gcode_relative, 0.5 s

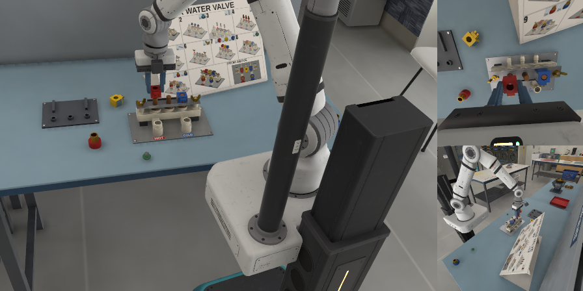R 494 246 128, 0 0 -100, -13 -99 0, 29. Base. Camera -607 564 893, 68 -34 -65, -38 -92 9

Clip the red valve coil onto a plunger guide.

G91 G1 X1.2 Y0.8 Z-7.4 A0.0 B0.0 C0.0 S0.0
